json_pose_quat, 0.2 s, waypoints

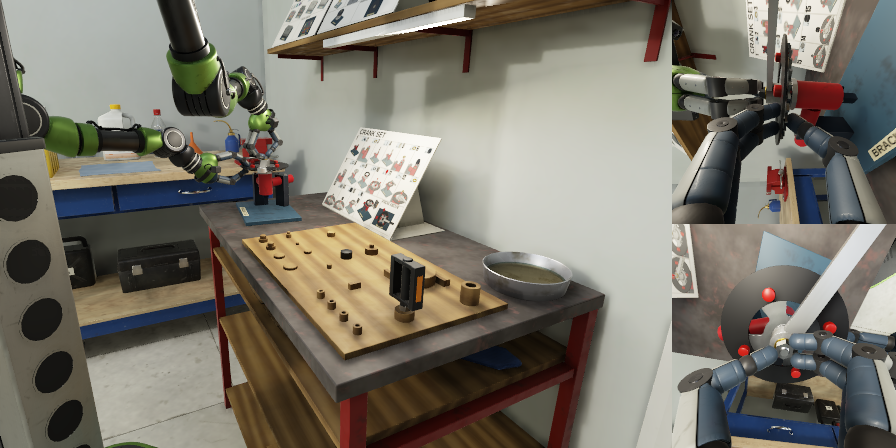R 670 -93 1030, 1 -1 -100, -88 47 -1, 11, tips 0 -15 127, 12 13 129, -12 13 130. L 623 -44 1005, 80 -59 -9, -7 5 -100, 4, tips 0 10 145, 12 -11 146, -12 -11 146. Base. Camera -504 -705 1223, 91 29 -30, 31 -95 1
{"right": {"position": [0.670, -0.093, 1.030], "rotation": [0.000, 0.514, -0.858, 0.006], "gripper": 0.011, "thumb": [0.000, -0.015, 0.127], "index": [0.012, 0.013, 0.129], "middle": [-0.012, 0.013, 0.130]}, "left": {"position": [0.623, -0.044, 1.005], "rotation": [0.304, -0.330, 0.659, -0.604], "gripper": 0.004, "thumb": [0.000, 0.010, 0.145], "index": [0.012, -0.011, 0.146], "middle": [-0.012, -0.011, 0.146]}, "base": [0.000, 0.000, 0.000]}

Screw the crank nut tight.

{"right": {"position": [0.671, -0.094, 1.030], "rotation": [-0.009, 0.691, -0.723, 0.008], "gripper": 0.010, "thumb": [0.000, -0.017, 0.129], "index": [0.012, 0.010, 0.130], "middle": [-0.012, 0.009, 0.130]}, "left": {"gripper": 0.000, "thumb": [0.000, 0.000, 0.141], "index": [0.012, -0.002, 0.142], "middle": [-0.012, -0.003, 0.142]}}
